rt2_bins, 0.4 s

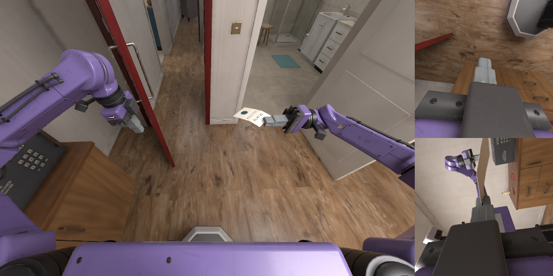R 466 -208 375, -9 100 0, 0 0 -100, 0. L 449 241 356, 3 -14 -99, -100 0 -3, 0. Base. Head 0 52. Camera 126 0 717, 62 0 -79, 0 -100 0

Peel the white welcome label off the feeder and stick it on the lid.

0 128 127 128 128 128 128 255 128 128 128 128 128 128 255 128 128 84 128 128
